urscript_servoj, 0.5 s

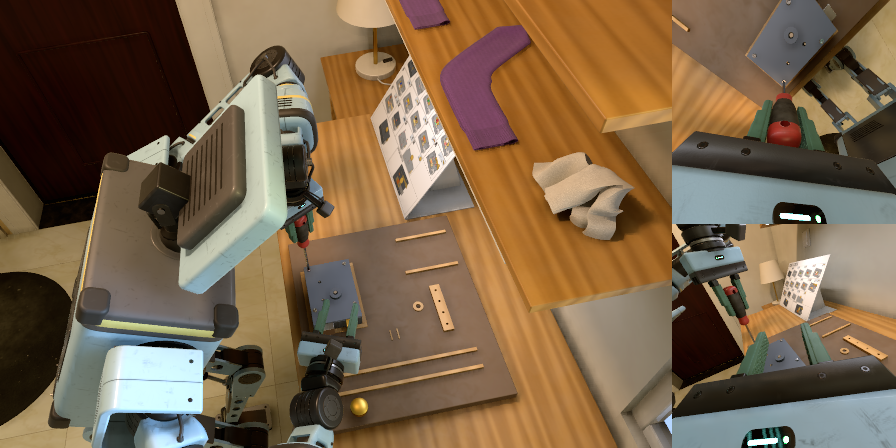R joints 93 71 -78 144 -143 2 -143, 388 -79 205, 33 94 -6, 94 -33 0, 46. L joints 144 37 -86 131 116 -91 36, 331 123 214, 0 1 -100, -86 -51 0, 33. Torso joints 359. Base. Camera 370 -632 1152, 3 63 -78, 99 -14 -7
servoj([1.6251, 1.2400, -1.3653, 2.5072, -2.5002, 0.0401, -2.4988]) # right
rq_move(148) # right
servoj([2.5062, 0.6478, -1.5027, 2.2944, 2.0197, -1.5955, 0.6239]) # left
rq_move(179) # left
set_torso([0.359])
set_base([0.000, 0.000, 0.0000])

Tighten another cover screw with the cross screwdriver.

servoj([1.6306, 1.2405, -1.3670, 2.5080, -2.4980, 0.0407, -2.4977]) # right
servoj([2.3845, 0.6308, -1.3815, 2.3005, 1.9772, -1.6889, -0.4785]) # left
rq_move(208) # left
